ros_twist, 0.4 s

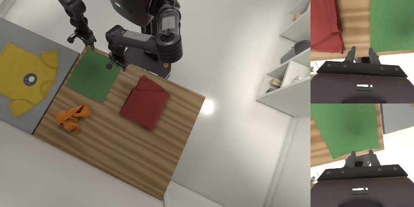R 374 -124 992, 14 0 -99, 0 -100 0, 41. L 374 115 993, 14 0 -99, 0 -100 0, 41. Base. Camera 602 520 2011, -16 -11 -98, -57 82 0

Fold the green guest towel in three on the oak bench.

right_twist: {linear: {x: -0.001, y: -0.001, z: 0.000}, angular: {x: 0.00, y: 0.00, z: 0.00}}
right_gripper: {position: 0.041}
left_twist: {linear: {x: 0.000, y: -0.001, z: 0.000}, angular: {x: 0.00, y: 0.00, z: 0.00}}
left_gripper: {position: 0.041}
cmd_vel: {linear: {x: 0.065, y: -0.186}, angular: {z: 0.270}}
